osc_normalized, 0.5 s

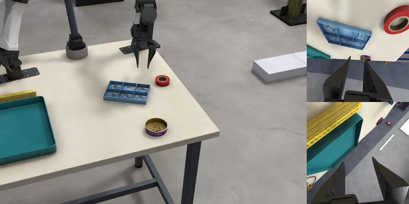R 268 -366 129, 85 37 -37, -11 81 58, 75. L 384 150 111, 51 -38 -77, 58 81 -2, 38. Camera 1550 -460 905, -70 40 -60, 48 88 3

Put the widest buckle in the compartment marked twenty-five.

[0.000, 0.000, 0.000, 0.000, 0.000, 0.000, -1.00, 0.154, -0.099, -0.274, 0.195, 0.186, -0.095, -0.01]
